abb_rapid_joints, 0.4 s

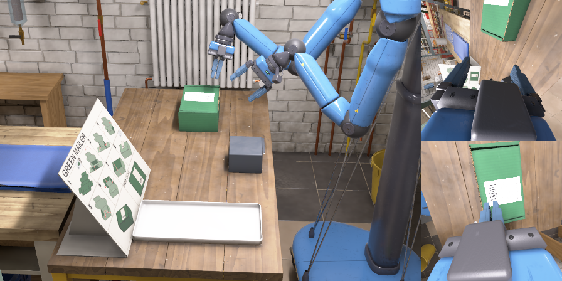R joints 10 25 103 28 -114 -85, 589 -212 158, 25 39 -89, 97 -7 24, 7. L joints -41 6 128 -28 -91 -64, 497 -11 199, 76 -5 -64, -64 3 -77, 94. Torso joints 721. Base. Camera 643 1732 1008, -2 -86 -51, -100 2 0
T_ROB_R: MoveAbsJ [10.4,24.9,102.7,27.9,-113.7,-85.0], vmax, fine, tool0;
T_ROB_R: g_MoveTo 7.3;
T_ROB_L: MoveAbsJ [-41.2,5.9,128.4,-28.0,-91.0,-63.7], vmax, fine, tool0;
T_ROB_L: g_MoveTo 93.8;
Set_torso [721.0];
Set_base [0.0,0.0,0.0];

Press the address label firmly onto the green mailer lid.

T_ROB_R: MoveAbsJ [19.3,19.2,116.6,29.1,-112.6,-93.7], vmax, fine, tool0;
T_ROB_R: g_MoveTo 68.9;
T_ROB_L: MoveAbsJ [-41.4,5.9,128.4,-28.1,-91.0,-63.7], vmax, fine, tool0;
Set_base [-0.2,-0.1,0.0];
